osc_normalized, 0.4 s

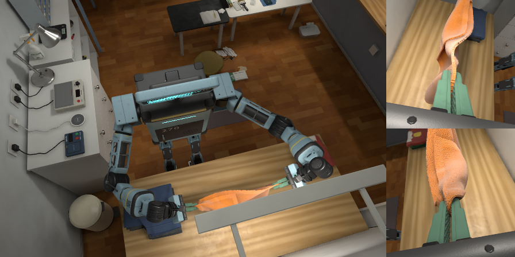R 511 -22 1178, 0 79 -61, 100 1 1, 5. L 521 348 1259, 1 -72 -69, -100 -2 0, 3. Base. Camera 704 -69 2414, -43 10 -90, 23 97 -1

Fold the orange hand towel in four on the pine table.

[-0.031, 0.007, -0.052, 0.143, -0.001, -0.004, 0.88, -0.015, -0.158, 0.295, -0.036, 0.000, 0.011, 0.99, 0.000, 0.000, 0.000]
